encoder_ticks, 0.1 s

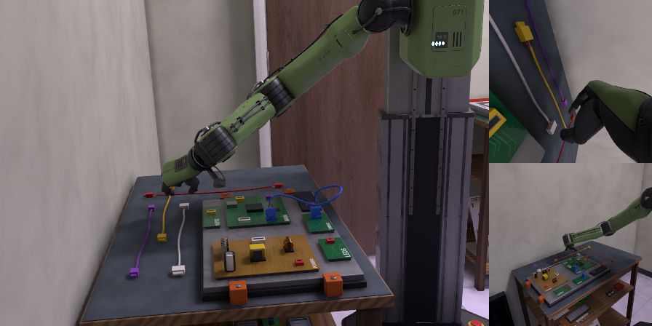R joints 5 53 67 -98 47, 265 -674 842, -70 -11 -70, 16 -99 -1, 20, tips 15 22 124, 15 71 125, 6 43 75, -10 40 66. Torso joints 711. Base. Camera 1526 -345 1271, -96 -12 -27, -11 99 -5
2109,2648,2807,938,2579,20,15,22,124,15,71,125,6,43,75,-10,40,66,711,0,0,2048

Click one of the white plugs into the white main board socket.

2102,2647,2802,949,2586,20,15,22,125,14,71,126,6,43,75,-10,40,66,711,0,0,2048
